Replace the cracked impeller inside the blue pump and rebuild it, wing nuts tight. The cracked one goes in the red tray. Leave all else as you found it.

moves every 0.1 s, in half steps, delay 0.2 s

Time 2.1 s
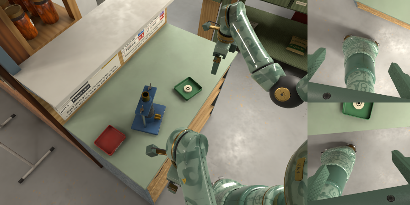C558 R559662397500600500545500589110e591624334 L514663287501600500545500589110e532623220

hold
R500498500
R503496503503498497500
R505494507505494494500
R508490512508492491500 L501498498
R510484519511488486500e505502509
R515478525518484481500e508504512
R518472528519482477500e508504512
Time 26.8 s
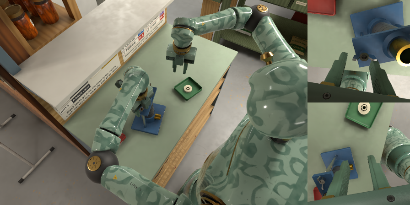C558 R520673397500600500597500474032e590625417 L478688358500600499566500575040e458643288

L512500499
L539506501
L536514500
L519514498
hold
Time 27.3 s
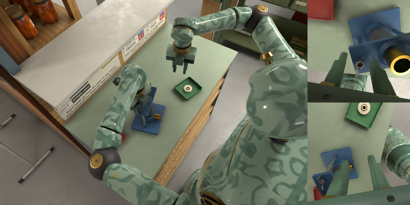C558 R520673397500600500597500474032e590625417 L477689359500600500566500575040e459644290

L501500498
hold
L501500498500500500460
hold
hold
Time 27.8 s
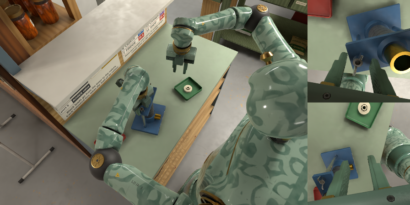C558 R520673397500600500597500474032e590625417 L479691359500600500566500575040e459645290

hold
hold
L502498501500490500500
L502494501500476500500
L502490501500476500500
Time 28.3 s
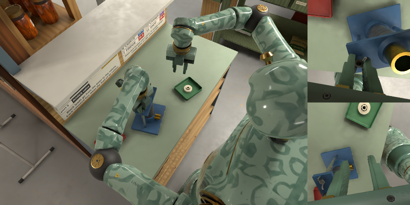C558 R520673397500600500597500474032e590625417 L479691359500600500566500575014e459646290

L502488501501486498500
L503490499
hold
hold
hold
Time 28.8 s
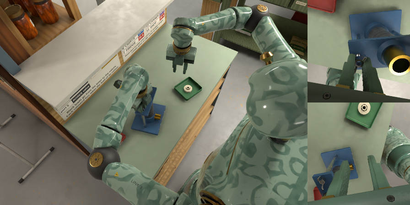C558 R520673397500600500597500474032e590625417 L479689359501600500555500583014e459643290

L498482499
R498500499 L495470496499504502500
R487500496500496500500 L486478482499522502500
R471504491500494500500 L476502466500540500500e484524468
R446506483500490500500 L465538452501554498500
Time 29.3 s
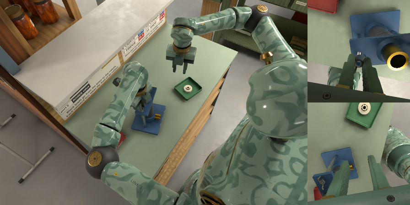C558 R520673397500600500597500474032e589625417 L478685359500600500557500582014e459640290

R425510480500488500500 L459568447500562500500
R411512477500484500500 L458582444499566502500
R408512475500484500500 L460584445499566502500
R412510475500484500500 L460584445500566500500e508580437
R420510477501486503500 L460584445500566500500e514578438
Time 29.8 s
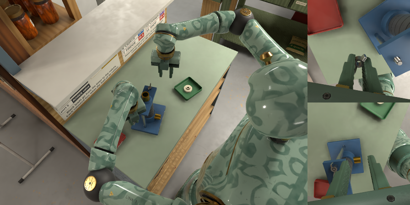C558 R503675392501600500599499485032e575625413 L469699346500600500591500543014e455654278

R439508484501490503500 L461582443499568502500e518570440
R461506490501494503500 L463582447499564502500
R482500496 L469580458499552502500
R495500497 L479578470500538500500
R500498500 L490568484500520500500
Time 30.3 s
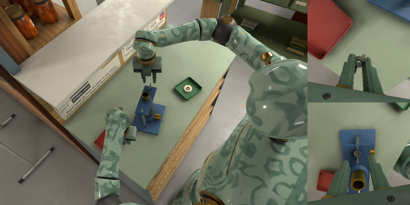C558 R487678388501600500600499494032e558625404 L460719333500600500600500491014e458672262

R500498500500498500500 L498554495
L502540501
R503500499500500500500 L500528500
R503500499 L500516500
hold
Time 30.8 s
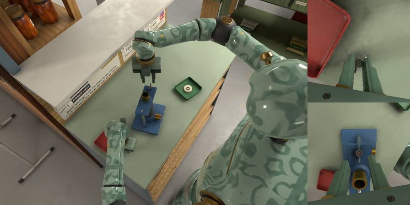C558 R486678388500600500600500495032e557625403 L457735329500600499596499474014e463681258

hold
hold
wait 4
R501518503
R501536503500498500500
R502550501
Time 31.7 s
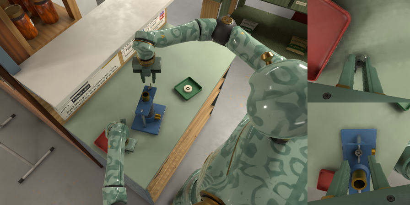C558 R487678388500600500600500494032e558625403 L456737329500600500597500474014e464681258

R502554501500498500500
R502546501500498500500
R500532500
R501516498
hold
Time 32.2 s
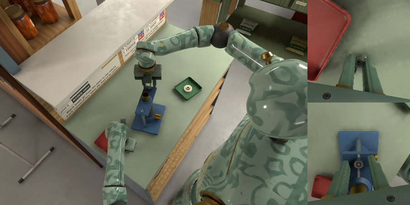C558 R487690388500600500600500496032e558632404 L456737329500600500597500474014e464681258

hold
hold
R500500500500500500468
hold
hold
hold
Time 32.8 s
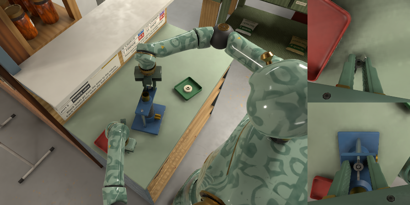C558 R487691388500600500600500496015e558633404 L456737329500600500597500474014e464681258

R500500500500486500500
R500500500500460500500
R500500500500436500500e500496500
R502500501500420500500
R503500499500414500500
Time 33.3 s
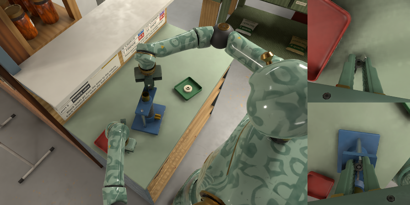C558 R487691388500600500599500514014e557633404 L456737329500600500597500474014e464681258

R503500499500412500500
R503500499500432500500
R503500499501464498500
hold
hold
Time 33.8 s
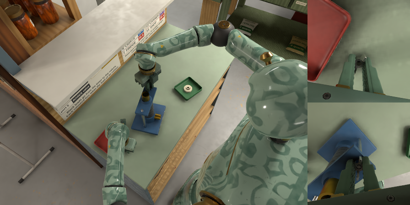C558 R486691388500600500568500573014e557630404 L456737329500600500597500474014e464682258

hold
R502500501500502500526
hold
hold
hold
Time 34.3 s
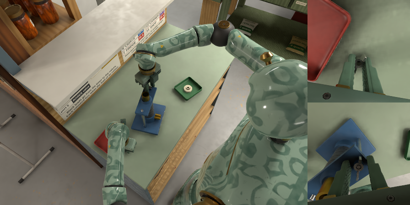C558 R487691388500600500567500574039e557630404 L456737329500600500597500474014e464682258

R504494497
R506482496
R522480495
R546488496
R555498511
R540500541
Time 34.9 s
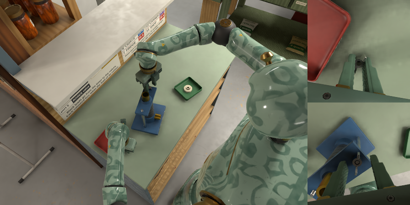C558 R488689388500600500567500574040e559628405 L457737329500600500597500474014e464682258

R507500559
R467500559
R441498529
R439498488
R467498453e467506477
